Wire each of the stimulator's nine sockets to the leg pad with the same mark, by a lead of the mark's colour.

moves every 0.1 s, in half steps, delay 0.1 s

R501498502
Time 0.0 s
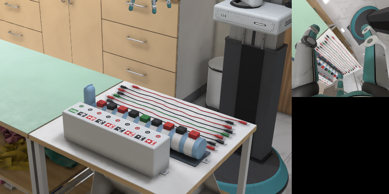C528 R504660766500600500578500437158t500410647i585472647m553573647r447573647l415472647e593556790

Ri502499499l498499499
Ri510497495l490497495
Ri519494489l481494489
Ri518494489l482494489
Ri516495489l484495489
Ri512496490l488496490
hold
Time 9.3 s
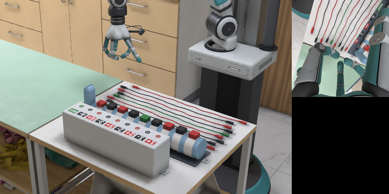C528 R473707719502599486405498468017t500483632i612463630m510514633r491514632l388463630e557603763

R497542485507594488500
R499542484505594489500
R500542486506594491500
R500540486507594493500
R499540484506594494500
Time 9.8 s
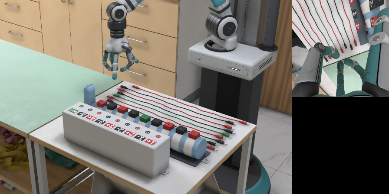C528 R472719714501600491416506554017t500483632i612463630m510514633r491514632l388463630e551606758

R500542486506594494500
R500542486504594495500
R499540484504594495500
R497540485505596497500i500501500
R499542484505596497500i501500499
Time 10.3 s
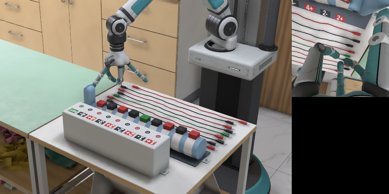C528 R471731710501600496491504599017t500483632i612463630m510514633r491514632l388463630e545611752

R500542486506594498500
R501542487504586499500
R499542488503574501500
R499534491503552501500
R499526496503530501500
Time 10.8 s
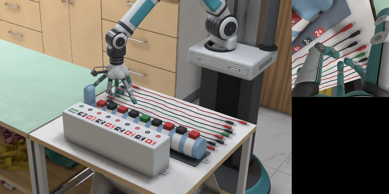C528 R471743706500600500559500581017t500483632i612463630m510514633r491514632l388463630e539616747

R502516499500514500500
R501508502
R502502503
R501500502
hold
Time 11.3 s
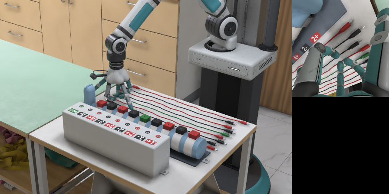C528 R471746706500600500564500577017t500483632i612463630m510514633r491514632l388463630e538617746

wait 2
R505510511500506500500
R506520520501512502500
R505526518499512503500
R505526511498510501500
R503526508
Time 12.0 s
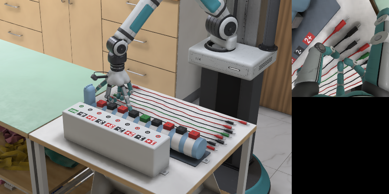C528 R472750709500600500570500572017t500483632i612463630m510514633r491514632l388463630e537618746

R502524503
R501518502
R500512500
R500514500r499500500
R500518500m500500501r499500501
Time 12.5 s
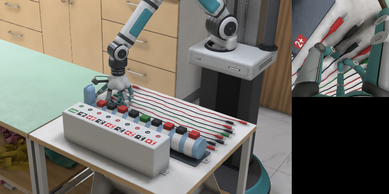C528 R472755709500600500571500571017t500483632i612463630m510514632r491514632l388463630e535620745

R501520502t500499501
R501520502m500501501r499501501
Rt500502499i498501502m499499500r501498500l501501501
Rt500505497i495502505m497496498r503496498l504502504
R501520502t500508495i494502505m495493496r505493496l507503506
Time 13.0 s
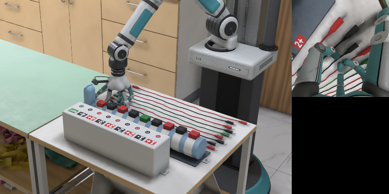C528 R472755709499600500571501571016t500485630i612464630m510514630r490513630l387463629e535620745

Rt500508495i494502505m495493496r505493496l506502505
Rt500505498m496496498r504495498l507502506
Rt500491506i502499498m502506505r498505505l499500499
R500510500t500489508m503508507r497506506
R500500500t500488508i502499498m503509508r497507507l499499499
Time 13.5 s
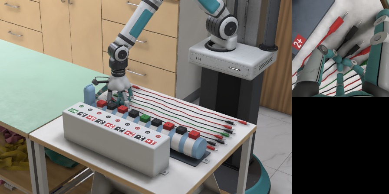C528 R472755709499600499571501571007t500489629i612464630m508508628r492510628l388464630e535620745

R500494500502502499500t500490506m503509507r496507507l499499499
R497494495502506499500t500492505m504508506r496506506
R497496495500508500500r496505504l501500500
R499500498500504500500t500498502m503504503
R500502500t500500501m502502502r498502502
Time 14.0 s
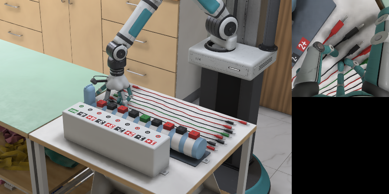C528 R471754708499600500573500568025t500478635i613463629m510517635r489516635l388463629e535620745

Rt500501500m502501501r498501501
R501504502t500502500m502500501r499500501l499500500
Rt500504499m500496499r501497499
Rt500507498m497493498r504493498
Rt500507498m497493498
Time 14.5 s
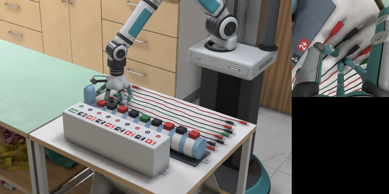C528 R471754708500600500573500568022t500481634i613463629m510516634r489516634l386463628e535621745

Rt500507499m496494499r504494499
Rt500506499m497495499r503495499
Rt500505500m497495500r503495500
Rt500505500m497495500r503496500
Rt500505500m496496500r504495501
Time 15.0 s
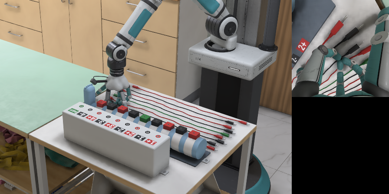C528 R471754708500600500573500568003t500491633i613463629m507508633r494507633l387463629e535621745

Rt500506499m495495501r505495501
Rt500504499m495494500r505495500
Rt500501498m494493499r502499498
Rt500505496i499500501m496497497r504497497
Rt500507494i497501503m495496495r506495495l502501502
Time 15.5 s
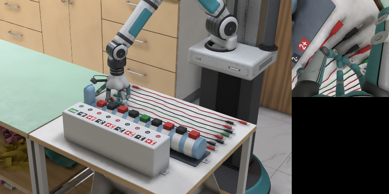C528 R471753708500600500573500568000t500491636i613463629m505505636r494505636l387463629e535620745

Rt500510493i494502505m494495494r507494495l506502505
R501502502i493502506m494494494l507502506
R499496503t500509493i494502505r507494495l506502505
R496488505i494502505l506502505
R489478512i494502505l506502505
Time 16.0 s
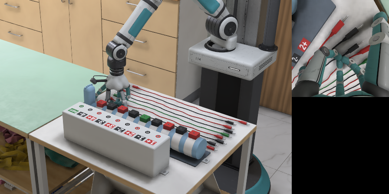C528 R471753708500600500573500568000t500492635i606465635m505505636r494505636l393465634e535620745

R482470520i494502504l506502505
R477466520i495502504l506502504
R481466518i497501502
R491478511i496501502l502501502
R496492505i499500500l504501502
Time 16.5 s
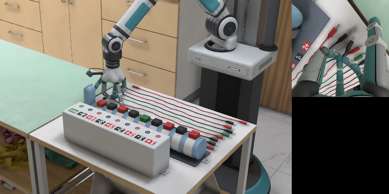C528 R466746712500600500573500568000t500492635i600468640m505505636r494505636l402468641e536618749

hold
Rl503501502
Rl503501502
R503486501l503501502
R503466501500498500500l501500501
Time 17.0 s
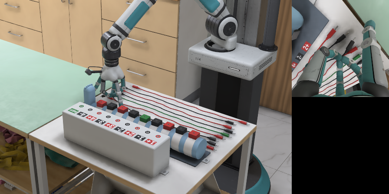C528 R466745712500600500573500568000t500492635i594469644m505505636r494505636l405469643e536618749

R509440492498484501500
R520418477497466502500l499500499
R534408458498444504500l496499497
R547410444497420507500
R554412437496406508500l500500499
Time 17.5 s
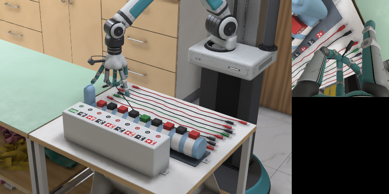C528 R471726705497600498547503588000t500492635i594469644m505505636r494505636l404469642e549609751

R555414434497404509500l503501502
R556424436499402510500l505501502
R558438436499402510500l505502502
R560458438499402513500l503501501
R560480438500402514500l503501502
